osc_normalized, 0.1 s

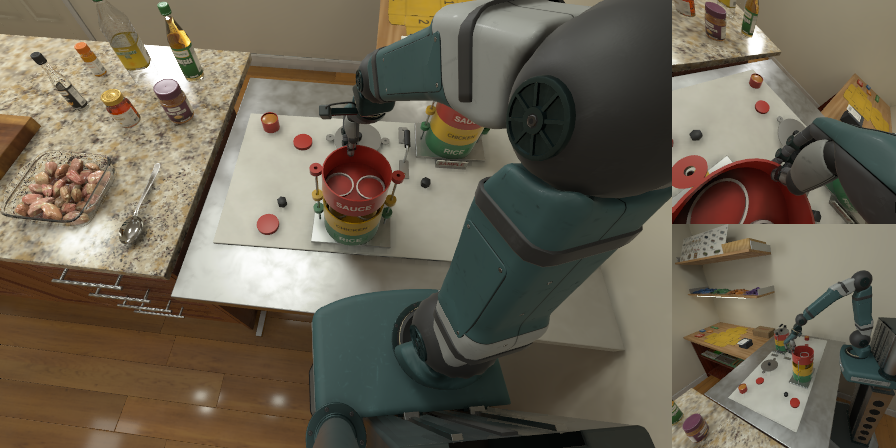R 475 101 223, -25 8 -97, 97 2 -25, 0, tips 15 41 123, 24 51 124, 5 53 124. Base. Head -4 62. Camera 4 168 764, 46 -3 -88, -7 -100 0

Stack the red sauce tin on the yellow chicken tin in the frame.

[0.001, -0.006, -0.021, 0.000, 0.000, 0.000, 1.00, 0.000, 0.000, 0.000, 0.000, 0.000, 0.000, 0.000, 0.000, 0.000, 0.000, 0.000, 0.000, 0.000, 0.000]
